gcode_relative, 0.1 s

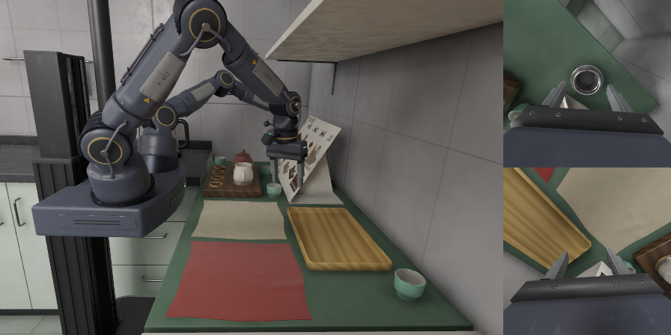R 509 -65 121, 11 5 -99, -80 60 -5, 72. L 549 533 61, 0 -1 -100, 80 60 -1, 76. Base. Camera 375 -870 386, 3 96 -27, 100 -2 4

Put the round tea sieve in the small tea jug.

T1 G91 G1 X13.9 Y-23.2 Z-2.8 A0.4 B-0.4 C-3.8 S72.3
